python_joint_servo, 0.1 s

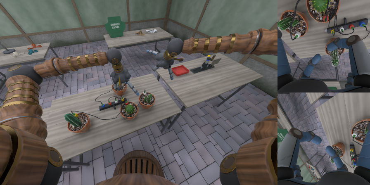R joints 47 108 -97 117 67 -60 -53, 769 -145 438, 59 9 -80, -59 73 -36, 25, tips 0 -22 163, 146 0 157, 0 22 163, -146 0 157. L joints 46 87 -88 120 79 -88 37, 627 138 344, 17 -4 -98, -78 60 -16, 31, tips 0 26 163, 146 0 158, 0 -25 163, -146 0 157. Torso joints 448. Base. Camera 115 2 887, 63 2 -77, 3 -100 0
right.servo_j([0.820, 1.890, -1.697, 2.039, 1.169, -1.044, -0.934])
right.gripper.move(0.025)
right.move_thumb(0.000, -0.022, 0.163)
right.move_index(0.146, 0.000, 0.157)
right.move_middle(0.000, 0.022, 0.163)
right.move_ring(-0.146, 0.000, 0.157)
left.servo_j([0.808, 1.517, -1.536, 2.100, 1.386, -1.538, 0.637])
left.gripper.move(0.031)
left.move_thumb(0.000, 0.026, 0.163)
left.move_index(0.146, 0.000, 0.158)
left.move_middle(0.000, -0.025, 0.163)
left.move_ring(-0.146, 0.000, 0.157)
torso.move(0.448)
base.move(0.000, 0.000, 0.000)

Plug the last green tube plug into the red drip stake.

right.move_thumb(0.000, -0.023, 0.163)
right.move_index(0.147, 0.000, 0.157)
right.move_middle(0.000, 0.023, 0.162)
right.move_ring(-0.146, 0.000, 0.158)
left.servo_j([0.830, 1.527, -1.564, 2.153, 1.302, -1.489, 0.381])
left.move_thumb(0.000, 0.025, 0.163)
left.move_index(0.145, 0.000, 0.157)
